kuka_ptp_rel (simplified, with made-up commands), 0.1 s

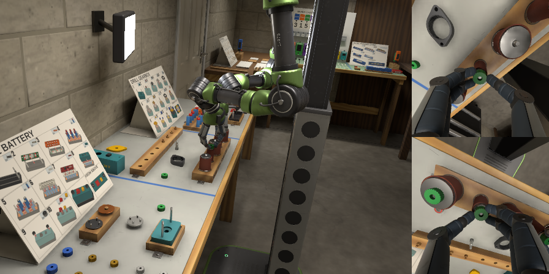R joints -59 -21 111 -36 -108 -66, 245 -70 103, 1 1 -100, -49 87 0, 17, tips 0 -18 145, 12 17 146, -12 15 146. L joints -22 -23 113 36 -107 67, 239 91 103, 1 0 -100, -77 -64 -1, 17, tips 0 19 145, 12 -16 146, -12 -15 146. Torso joints 836. Base. Camera -20 1394 648, 20 -91 -36, -97 -24 8

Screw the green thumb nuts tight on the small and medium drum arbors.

R: PTP_REL {A1 -1.33, A2 -1.88, A3 1.38, A4 -1.90, A5 6.70, A6 -7.95}
R: GRIP(21.4)
R: SET_thumb({thumb_x 0.0, thumb_y -1.6, thumb_z 0.1})
R: SET_index({index_x 0.0, index_y 1.6, index_z 0.1})
R: SET_middle({middle_x 0.0, middle_y 2.0, middle_z 0.0})
L: PTP_REL {A1 1.23, A2 -1.90, A3 1.17, A4 1.66, A5 6.90, A6 7.84}
L: GRIP(21.8)
L: SET_thumb({thumb_x 0.0, thumb_y 1.6, thumb_z 0.2})
L: SET_index({index_x 0.0, index_y -1.8, index_z 0.1})
L: SET_middle({middle_x 0.0, middle_y -1.3, middle_z 0.0})
